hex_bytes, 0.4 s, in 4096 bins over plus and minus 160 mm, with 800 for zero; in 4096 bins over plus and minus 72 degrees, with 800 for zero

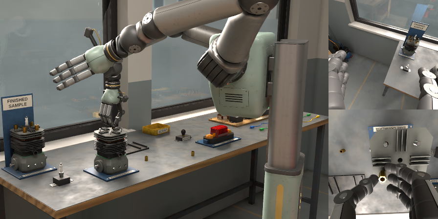R -208 460 1801, -1 100 0, -69 -1 -72, 16, tips 0 -18 145, 23 12 145, 0 16 147, -23 13 145. L -263 192 1303, -78 50 38, 44 0 90, 126, tips 0 76 145, 23 -74 147, 0 -74 147, -23 -74 147. Base. Camera 661, 0 22 98, 100 -1 0

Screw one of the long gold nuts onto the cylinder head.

8118008007FF8022B0DAD80080080080082280E80080080080081B80D800800800800800800000800800800800800800800800800800800800800800800
